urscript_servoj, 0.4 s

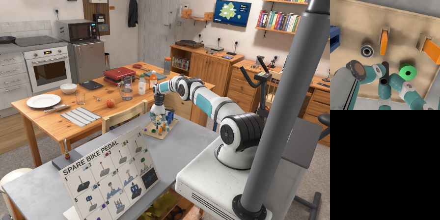R joints 29 83 35 0 62 -89, 702 -349 912, 0 0 -100, 49 87 0, 9, tips 0 -12 147, 105 -34 136, 7 10 147, -8 11 147, -105 -34 136. Torso joints 852. Base. Camera -110 667 1721, 53 -71 -47, -78 -63 7
servoj([0.4988, 1.4503, 0.6137, -0.0001, 1.0805, -1.5524])
rq_move(240)
set_thumb([0.000, -0.012, 0.147])
set_index([0.105, -0.034, 0.136])
set_middle([0.007, 0.010, 0.147])
set_ring([-0.008, 0.011, 0.147])
set_little([-0.105, -0.034, 0.136])
set_torso([0.852])
set_base([0.000, 0.000, 0.0000])

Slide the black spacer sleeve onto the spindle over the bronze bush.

servoj([0.4532, 1.3331, 0.7537, -0.0003, 1.0559, -1.4729])
rq_move(255)
set_thumb([0.000, -0.007, 0.144])
set_index([0.098, -0.032, 0.140])
set_middle([0.004, 0.006, 0.144])
set_ring([-0.006, 0.006, 0.145])
set_little([-0.098, -0.032, 0.141])
set_base([0.000, 0.000, -0.0001])
